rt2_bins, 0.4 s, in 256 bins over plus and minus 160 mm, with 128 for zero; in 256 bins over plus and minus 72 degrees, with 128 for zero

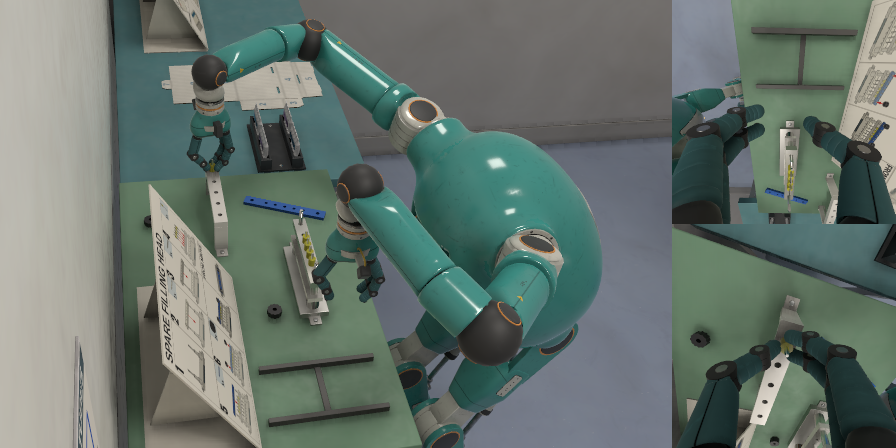R 515 -371 101, 0 0 -100, -98 -20 0, 3, tips 0 -11 144, 12 8 146, -12 9 146. L 407 164 193, 0 0 -100, 98 -17 0, 42, tips 0 30 146, 12 -29 147, -12 -29 147. Base. Camera 856 1053 1202, -32 -69 -65, -93 35 8

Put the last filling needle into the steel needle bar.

0 128 129 170 128 128 128 255 128 128 128 128 128 128 128 128 128 128 128 128 128 128 128 170 128 128 128 128 128 128 128 128 128 128 128 128
